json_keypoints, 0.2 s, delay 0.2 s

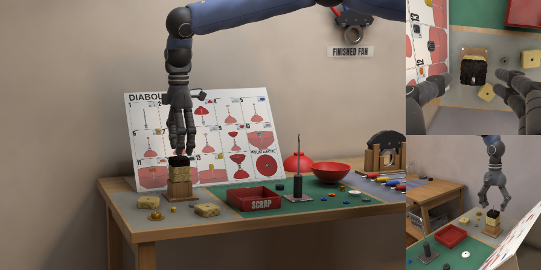R 950 1 158, 1 0 -100, -86 51 -1, 71, tips 0 -48 177, 15 46 178, -15 46 178. Camera -182 1271 487, 62 -76 -17, -77 -63 -1
{"arm": {"points": [949.0, 1.5, 278.1, 989.0, -22.4, 158.5, 910.6, 24.5, 157.8], "thumb": [0.0, -47.8, 176.6], "index": [15.2, 46.0, 178.3], "middle": [-15.2, 46.3, 178.4]}}

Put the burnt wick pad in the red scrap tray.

{"arm": {"points": [948.4, 1.9, 252.3, 984.1, -19.5, 132.6, 914.1, 22.3, 132.0], "thumb": [0.0, -43.2, 176.6], "index": [15.2, 41.5, 178.2], "middle": [-15.2, 41.8, 178.4]}}
